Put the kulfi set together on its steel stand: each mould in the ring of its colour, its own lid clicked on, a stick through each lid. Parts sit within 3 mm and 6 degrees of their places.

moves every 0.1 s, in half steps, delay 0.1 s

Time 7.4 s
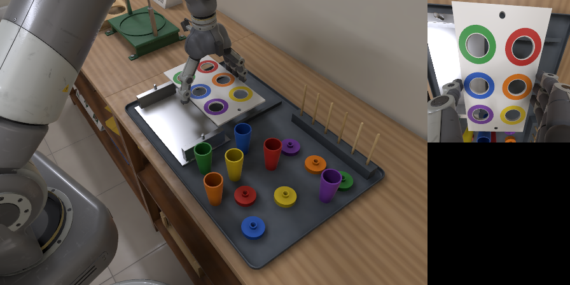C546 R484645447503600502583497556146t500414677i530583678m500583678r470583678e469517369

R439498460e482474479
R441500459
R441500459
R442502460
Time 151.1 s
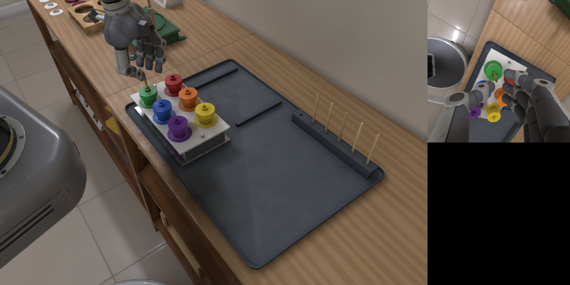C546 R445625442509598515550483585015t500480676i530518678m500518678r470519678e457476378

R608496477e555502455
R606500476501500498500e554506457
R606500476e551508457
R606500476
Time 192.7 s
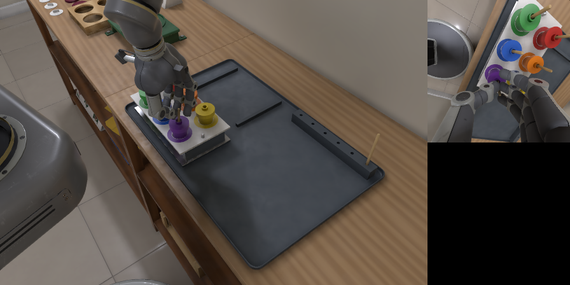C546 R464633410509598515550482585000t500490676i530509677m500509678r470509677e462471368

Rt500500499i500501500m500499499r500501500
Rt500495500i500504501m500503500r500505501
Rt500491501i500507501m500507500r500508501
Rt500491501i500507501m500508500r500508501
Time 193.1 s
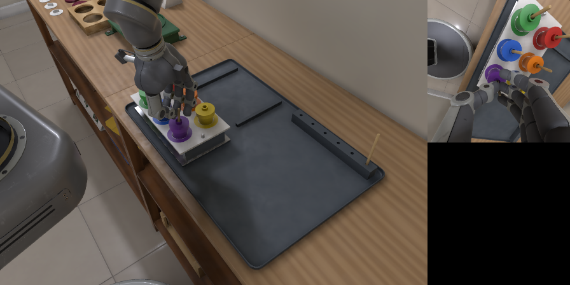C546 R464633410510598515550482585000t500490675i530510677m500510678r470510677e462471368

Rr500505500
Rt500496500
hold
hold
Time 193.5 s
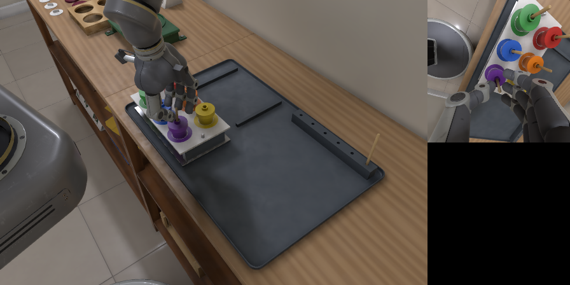C546 R464633410510598515550482585014t500481676i530517678m500518678r470517678e462471368

hold
R500474500t500499500i500501500m500501500r500501500e483480485
R506452500e480466462
R538456490
R575474481
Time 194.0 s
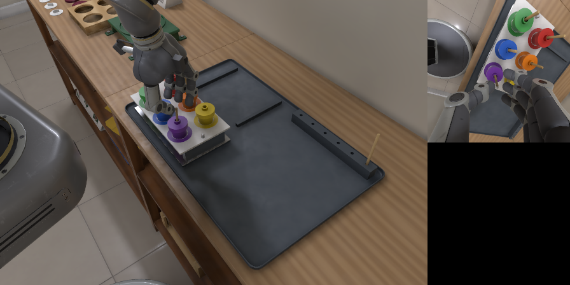C546 R464627410510598516550482585015t500480676i530518678m500518678r470518678e460467364

R598486479
R599496478
R598500477
R598500477
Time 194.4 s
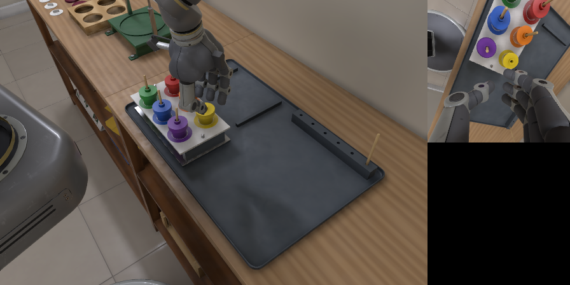C546 R486623405509598515550482585015t500480676i530518678m500518678r470518678e471467350

R599500475
R599500475
R596500478501500498500e549530444
R598502479e546534447
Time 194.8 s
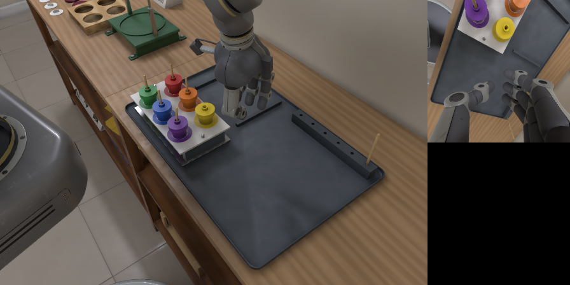C546 R508623399509598515550482585016t500480676i530518678m500518678r470518678e483473337

R599502478e539534452
R598500477e537536455
R598500477e534536458
R598500477501500498500e531538461
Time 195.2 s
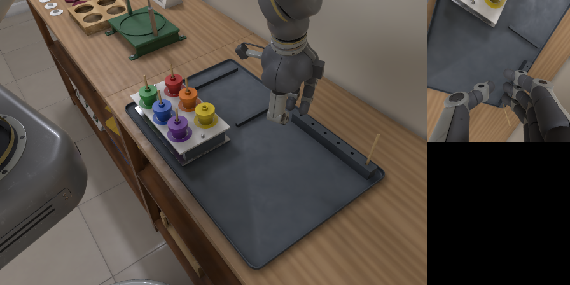C546 R530624394509598516550482585016t500480676i530518678m500518678r470518678e492481325

R599500478e529540467
R598500479e529542473
R596502478e528544477
R596502478e527546481
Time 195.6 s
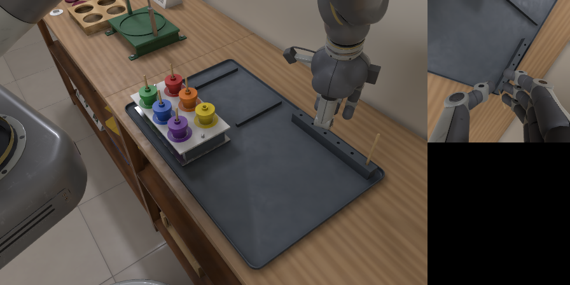C546 R551624389509598516550481585016t500480676i530518678m500518678r470518678e500491318

R596504478501500498500
R592506480
R568514483
R540520490
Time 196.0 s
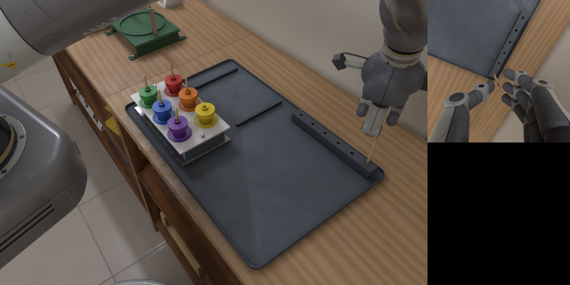C546 R572625384509598517550481585016t500480676i530518678m500518678r470518678e506502314

R518514497
hold
hold
hold
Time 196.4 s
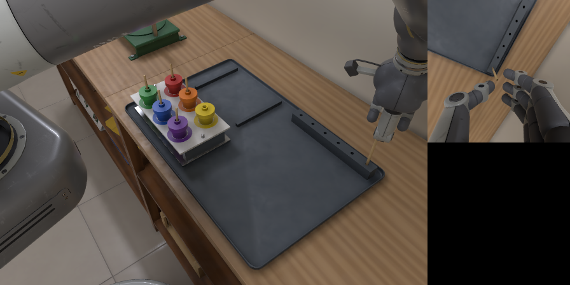C546 R576628383510598517549480585016t500480676i530518678m500518678r470518678e508507315

hold
hold
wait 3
R495518503
R489536506
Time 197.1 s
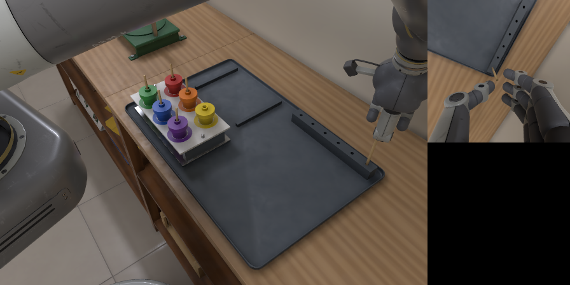C546 R576628383510598517549480585016t500480676i530518678m500518678r470518678e508506315

R490538505
R497528500
R500514497
hold
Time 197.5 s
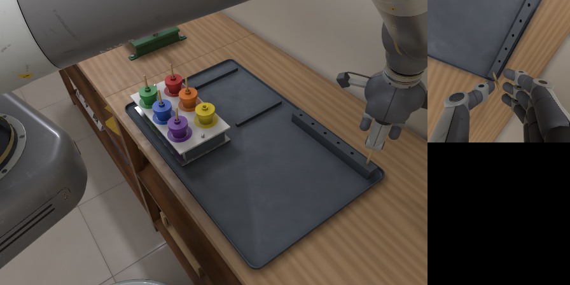C546 R574635384510598517550480585016t500480676i530518678m500518678r470518678e509510317

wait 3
Rt500505500i500494500m500495500r500495500
hold
Rt500505500i500494500m500495500r500495500
Rt500505500i500494500m500495500r500495500
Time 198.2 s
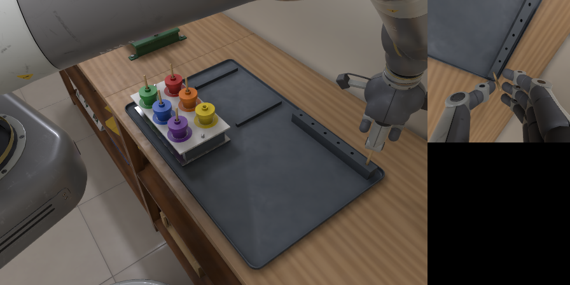C546 R574635384510598517549480585010t500482676i530514679m500516678r470515678e509510316

Rt500505500i500494500m500495500r500495500
Rt500505500m500495500r500495500
R500482500t500501499i500498499m500499499r500500499
R500452500t500502498m500498498r500500499
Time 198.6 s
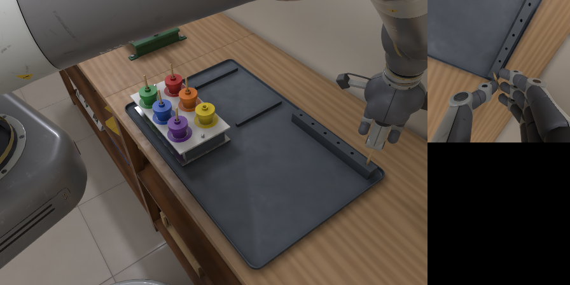C546 R574635384510598517549480585003t500486676i530509679m500512679r470511678e509510316

R481438507i500500499e481456491
R446446519t500504499i500498500m500496499r500498500e476446495
R420462531e471440506
R412472537e470442513
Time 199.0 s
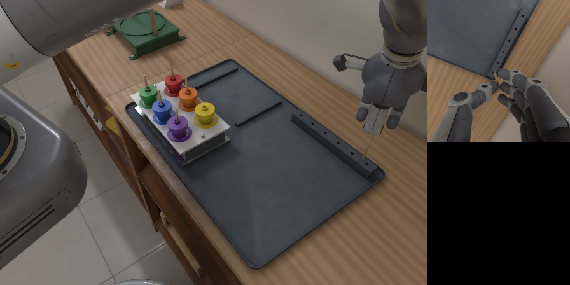C546 R569624386510598517550480585002t500487675i530507678m500512678r470510677e505501315

R409478537e469448518
R409480534e469450520
R409480531e467452522
R409480534e466454526
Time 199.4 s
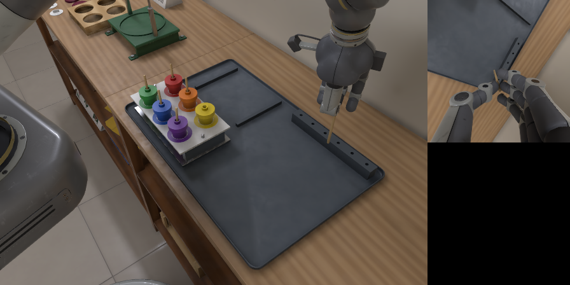C546 R549619394511598517549480585002t500488676i530505678m500513679r470508677e498488319

R409482534e465458528
R407482536e465460528
R409480534e464462529
R409480534e462464531
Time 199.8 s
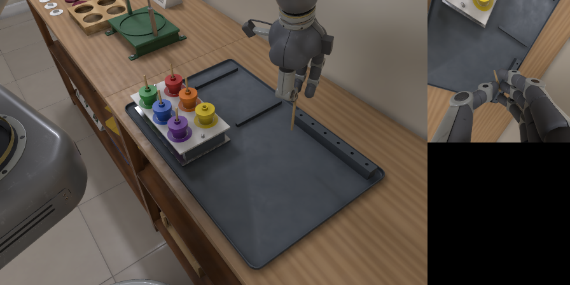C546 R531615401511598517550480585001t500488676i530505678m500513679r470508677e490478326

R407480536e461468532
R407482536t500502499m500495498e459470531
R410482536e459472531
R410480536e458472532
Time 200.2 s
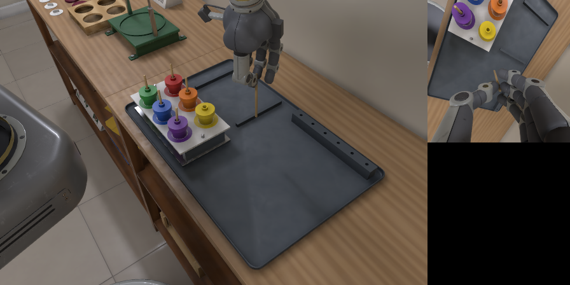C546 R508610410511598517550480585001t500488676i530505678m500513679r470508677e481470333

R409482534e458476532
R409486534e461480532
R424496529e471488530
R452510519e486498528
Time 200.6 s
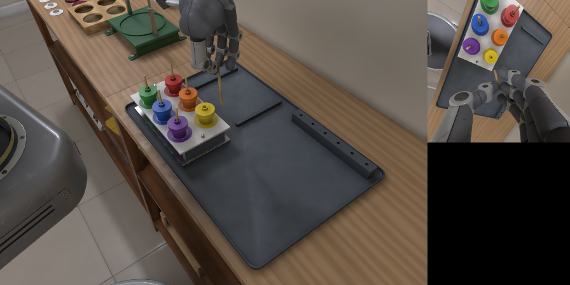C546 R487606418510598517550480585001t500488676i530505678m500512678r470508677e471465341

R474516509e498504520
Re502504507
hold
hold
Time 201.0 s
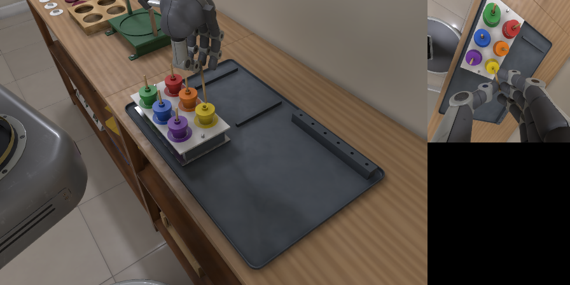C546 R480608421510598517550480585001t500488676i530505678m500512678r470508677e469465346

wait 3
R500500500
hold
hold
R500510506495500503500
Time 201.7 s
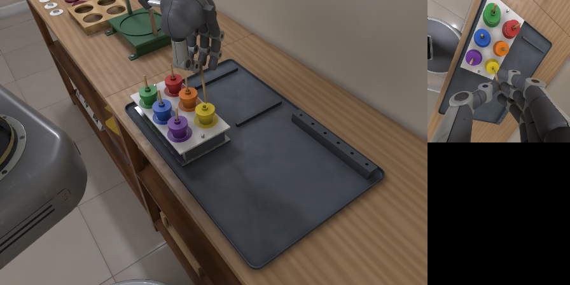C546 R480608421510598517549480585001t500488676i530505678m500512678r470508677e469465345

R499520510489500506500
R499524507
R499528502
R498540499500500500500
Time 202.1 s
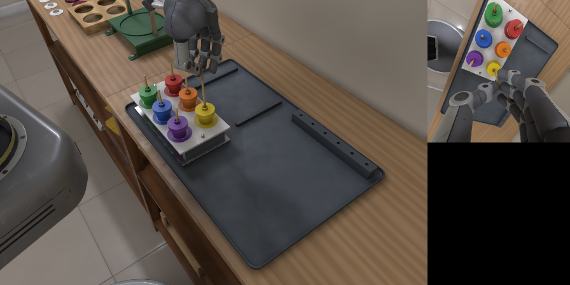C546 R480612422507599512550486585001t500488676i530505678m500512678r470508677e473469349

R500554500
R502568501
R500572500e517538547
R498556499e512532537
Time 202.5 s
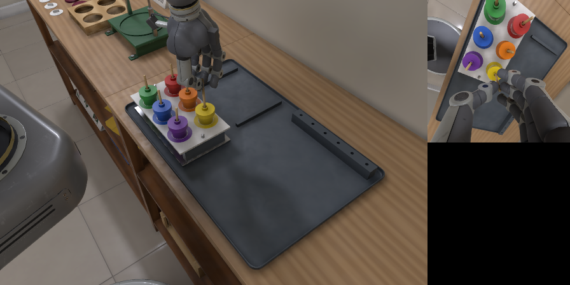C546 R480624422507599512550487586001t500488676i530505678m500512678r470508677e476475356

R500536497e503520527
R501516498e499508513
R500504500e499502504
Rt500502499m500499500
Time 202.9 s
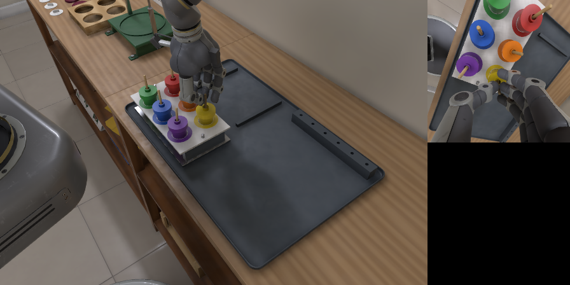C546 R480633422507599512550487586000t500488676i530505678m500511678r470508677e478480362

Rm500499500
hold
Rt500499500i500503500m500501500r500503500
Rt500495501i500508500m500505500r500507501
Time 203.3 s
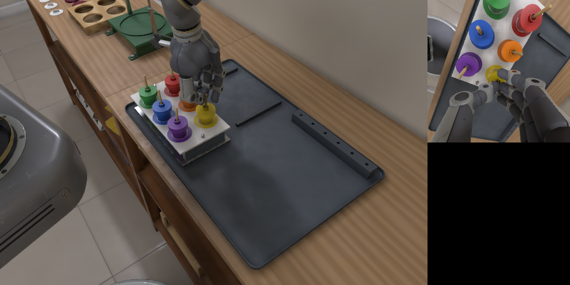C546 R480633422507599512550486586000t500489675i530505678m500510678r470508677e478480362

Rt500492501i500511500m500507500r500509501
Ri500510500m500507500
Rt500495500
Rt500497500
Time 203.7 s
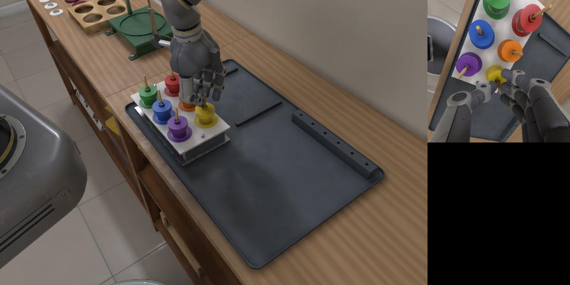C546 R480633422507599512550486585009t500483676i530515678m500515678r470516678e478480362

hold
hold
hold
R500474500t500492500i500508500m500508500r500509500
R501448498t500483500i500517500m500516500r500517500
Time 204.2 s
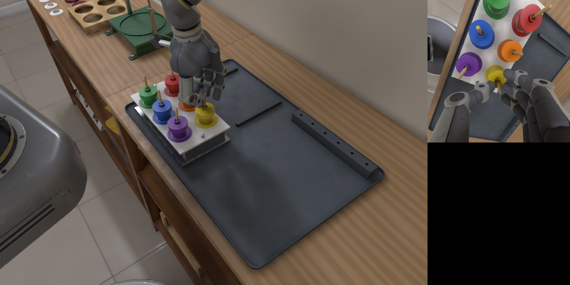C546 R480632422507599512550486586014t500480676i530518678m500518678r470517678e478480362

R512430489t500476500i500524500m500524500r500524500
R525426477497500500500t500477500i500522500m500522500r500522500
R547446462495500503500
R565472448492500506500e530500433
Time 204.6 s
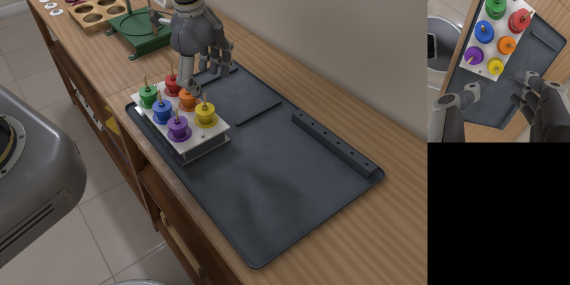C546 R484617418507599511550487586060t500458676i530541678m500541678r470541679e476472352

R576486441491500508500e536510438
R577490440490502505500e529510446
R573492441492502503500
R567492445492500506500
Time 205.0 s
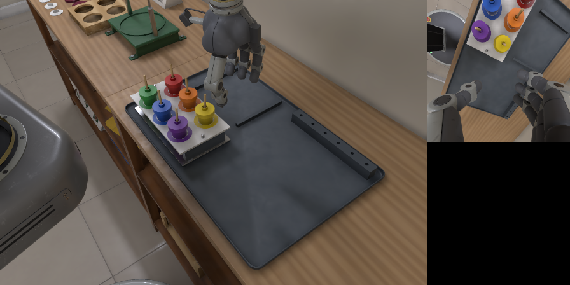C546 R500614405503600505551494586070t500453676i530545678m500545678r470545678e482472338

R558494455493500505500
R542496468493500502500
R520498483
hold
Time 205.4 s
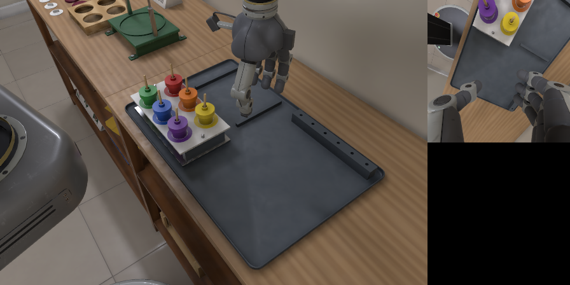C546 R511613396500600500551500586070t500452676i530545678m500545678r470545678e485474331

hold
hold
R500490500t500504500i500496500m500496500r500496500
R499480502t500512500i500488500m500488500r500488500
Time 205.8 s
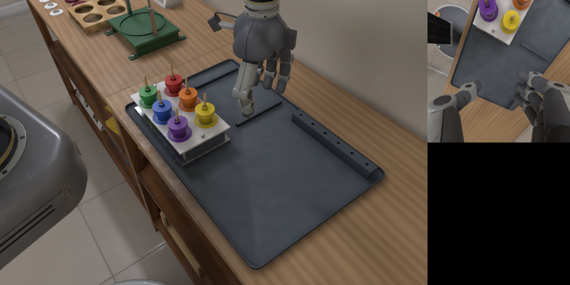C546 R511612396500600499551500586070t500452676i530545678m500545678r470545678e485474331

R499472502t500512500r500488500
R496468502t500512500i500488500m500488500r500487500
R477482517503500500500t500512500i500488500m500488500r500487500
R456502535506500500500t500513500i500488500m500488500r500487500e495498512
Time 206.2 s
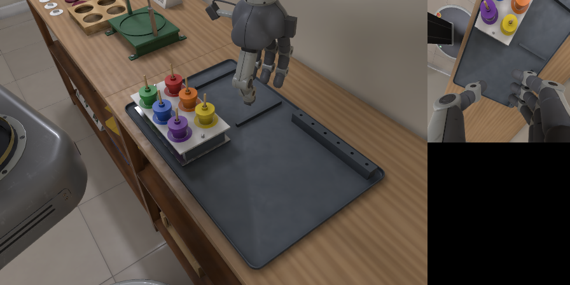C546 R510606396500600500551500586045t500464676i530533678m500533678r470532679e482471329

R446518546511500499500t500513500i500488500m500488500r500488500
R445528545514500499500t500506500i500495500m500495500r500494500
R445530542517500499500t500506500i500495500m500495500r500496500
R446532540517502499500t500503499i500499500m500499500r500497499
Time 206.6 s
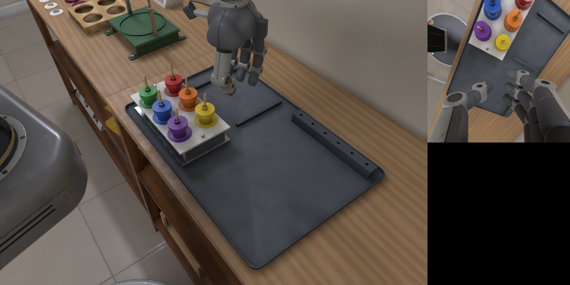C546 R499611406501600508551492586022t500476676i530521678m500521678r470520679e481471333

R447534542517502499500t500504499i500498500m500498500r500497499
R447534542517500499500t500502499r500499499
R450534539513500501500t500503500r500499500
R457532534508500499500t500501500
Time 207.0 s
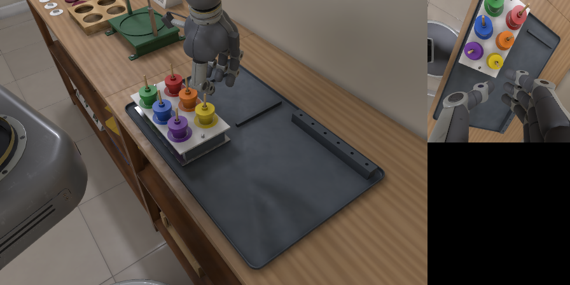C546 R487618416502598520551482584017t500479675i530520678m500520678r470518678e480472341

R472530523t500502500i500499500m500499500e490508547
R484526512t500499500r500501500e498510533
R495516503
hold
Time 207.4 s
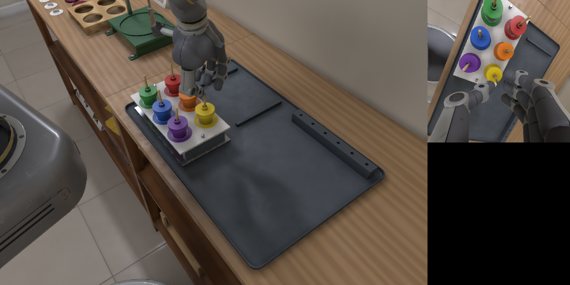C546 R481625421502597523551479583015t500480675i530519678m500519678r470518678e478474352

hold
hold
hold
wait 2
R503518500500500503500
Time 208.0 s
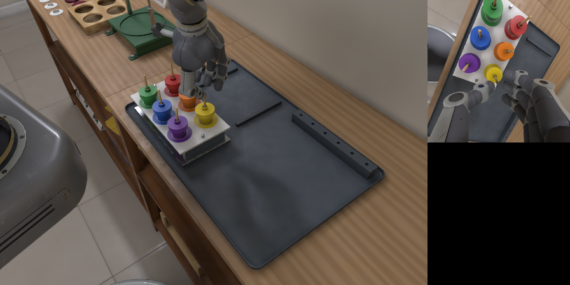C546 R482625421502597523551479583016t500479675i530519678m500519678r470518678e478474352

R503538500502500504500
R502538501502500504500
R502526501
hold
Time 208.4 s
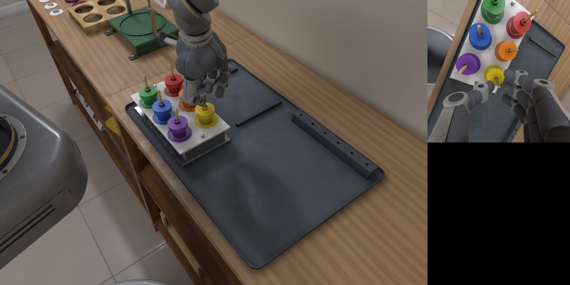C546 R482631421500597523552480583016t500479675i530519678m500519678r470518678e481478355

hold
R500500500
hold
Rt500503500i500496500m500496500r500496500
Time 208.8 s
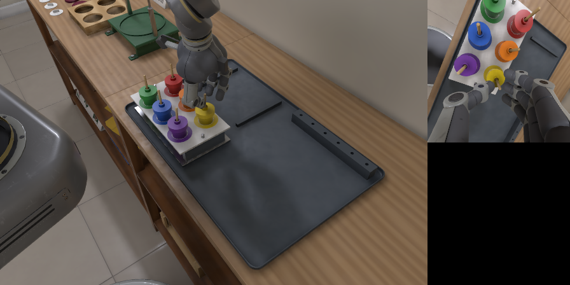C546 R482632421500597524552480583016t500479675i530519678m500519678r470518678e481479357

Rt500504500i500495500m500495500r500495500
hold
Rt500504500i500495500m500495500r500495500
Rt500504500i500495500m500495500r500495500
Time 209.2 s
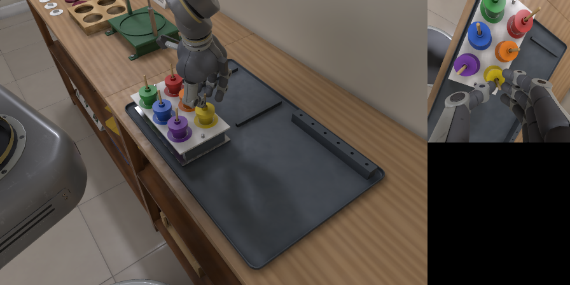C546 R482633421500597524552480583009t500482675i530515678m500515678r470514678e481479357

Rt500504500i500495500m500495500r500495500
Rt500504500i500495500m500495500r500495500
Rt500501499i500500499m500499499r500500499
Rt500501499m500498499
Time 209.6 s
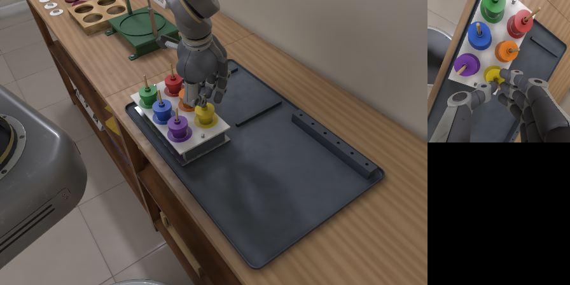C546 R482633421500597524552480583003t500485676i530510678m500512679r470510678e481479357

Rt500504499i500499500m500496499r500499500
Rt500504499m500496499
Ri500498500r500498500
hold
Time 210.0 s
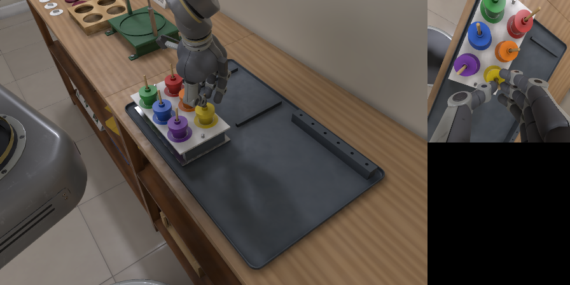C546 R482633421500597524552480583003t500486676i530509678m500512679r470509678e481479357

hold
R500496500498500499500
R497492500498500496500
R496494502495500493500
R495498503494500492500
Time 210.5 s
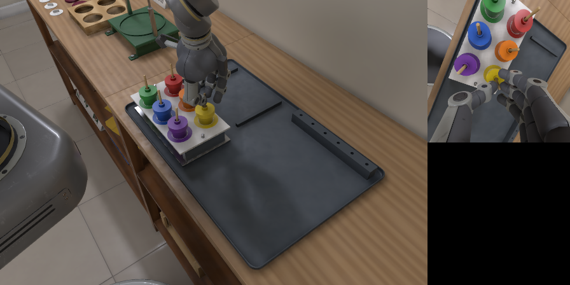C546 R482632421501597523552480583002t500486676i530508677m500512679r470507677e479478358

R496500505495500490500
R496500502495500490500
R496502502494500492500
R499506502497500495500
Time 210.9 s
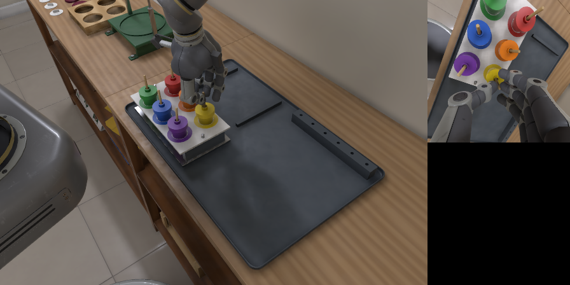C546 R481632421508598519550480584002t500486676i530508677m500512679r470507677e471475365

hold
R500502500498500499500
hold
hold
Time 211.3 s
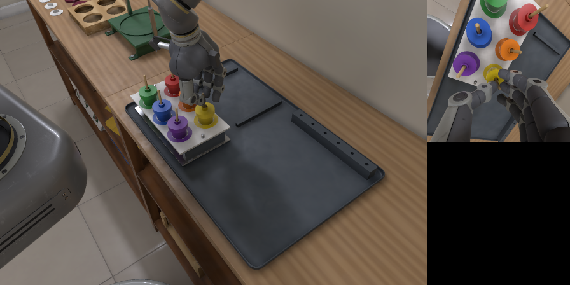C546 R481632422510598517550480584002t500486676i530508677m500512679r470507677e468475368

Rt500502499
Rt500501500m500499500
Rt500499500i500501500m500501500r500501500
Rt500498500i500503500m500502500r500503500
Rt500496500i500504500m500503500r500504500
Rt500495500i500505500m500504500r500505500
Rt500495500i500507500m500505499r500507500
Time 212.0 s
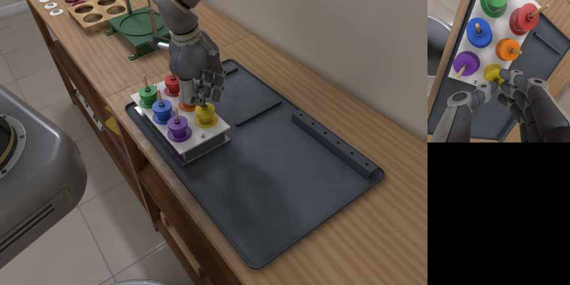C546 R481633422510598517550480584006t500484676i530510677m500514679r470510677e468475368

Rt500498500i500506501r500506501
Rt500499500m500502499
hold
Ri500501500r500501500
